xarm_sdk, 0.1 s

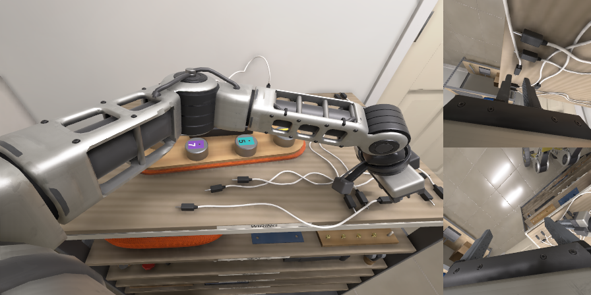R 343 -381 292, 0 0 -100, 0 100 0, 110. L 495 -174 63, 30 -49 -82, 85 53 -1, 24. Base. Head 26 43. Camera 114 36 424, 65 32 -69, 44 -90 0
right.set_servo_cartesian([342.7, -380.7, 292.2, 180.0, 0.0, 180.0])
right.set_gripper_position(850)
left.set_servo_cartesian([495.1, -173.7, 62.7, -179.3, 35.2, 122.3])
left.set_gripper_position(184)
base.move(0.0, 0.0, 0.0)
head.move(26.0, 43.5)

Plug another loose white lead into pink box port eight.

right.set_servo_cartesian([342.6, -380.9, 292.0, 180.0, 0.0, 180.0])
left.set_servo_cartesian([496.0, -175.1, 50.6, -179.7, 43.3, 119.5])
base.move(-0.1, 0.0, 0.0)
